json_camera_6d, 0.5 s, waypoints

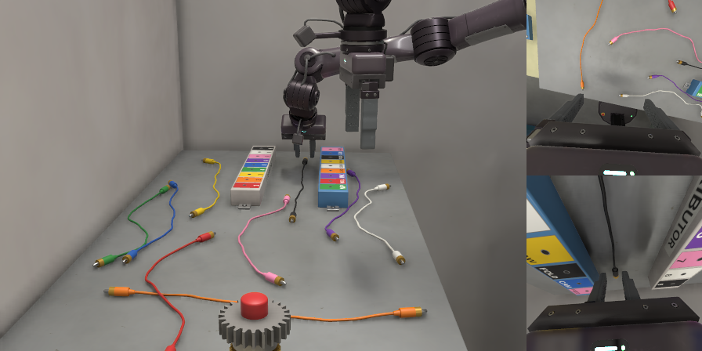R 111 -62 1620, 8 63 77, -99 -3 13, 27. L 146 -66 927, 1 96 28, -4 -28 96, 110. Base. Camera 437, -1 -96 -28
{"right": {"position": [0.111, -0.062, 1.620], "rotation": [-0.100, 0.777, -0.622, -0.992, -0.025, 0.127], "gripper": 0.027}, "left": {"position": [0.146, -0.066, 0.927], "rotation": [-0.999, 0.025, -0.039, -0.045, -0.277, 0.960], "gripper": 0.110}, "base": [0.000, 0.000, 0.000]}

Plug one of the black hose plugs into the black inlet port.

{"right": {"position": [0.114, -0.043, 1.663], "rotation": [-0.091, 0.777, -0.623, -0.993, -0.020, 0.120], "gripper": 0.027}, "left": {"position": [0.146, -0.066, 0.927], "rotation": [-0.999, 0.025, -0.040, -0.045, -0.278, 0.960], "gripper": 0.110}, "base": [0.000, 0.000, 0.000]}
